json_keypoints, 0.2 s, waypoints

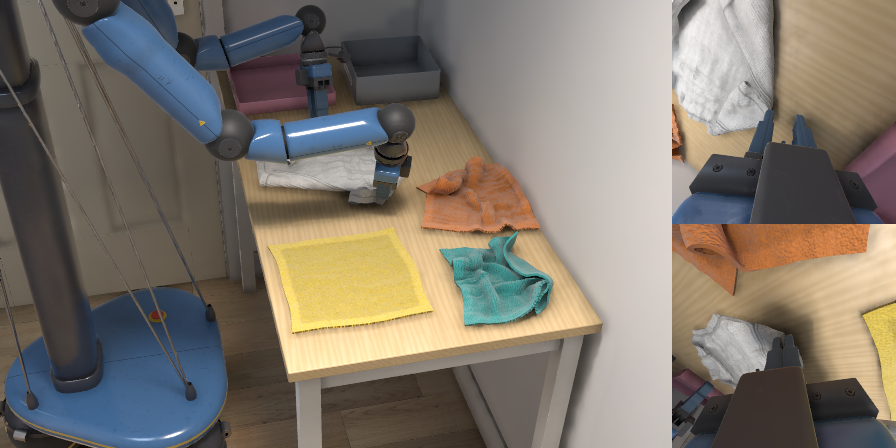R 611 -173 36, 0 34 -94, -34 -88 -32, 4. L 539 167 40, 0 -40 -92, -23 89 -39, 29. Base. Camera 200 -1659 1093, 16 79 -60, 98 -21 0
{"right": {"points": [610.9, -214.1, 148.8, 614.8, -162.6, 39.8, 606.7, -183.9, 32.1]}, "left": {"points": [538.2, 215.2, 150.0, 532.8, 189.3, 30.3, 544.4, 145.2, 49.6]}, "base": [0.0, 0.0, 0.000]}

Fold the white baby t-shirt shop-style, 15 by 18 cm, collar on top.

{"right": {"points": [610.9, -214.1, 148.8, 615.1, -161.8, 40.1, 606.4, -184.7, 31.8]}, "left": {"points": [536.9, 219.2, 162.0, 529.6, 195.7, 42.0, 546.8, 152.8, 59.5]}, "base": [-0.1, 0.0, 0.000]}
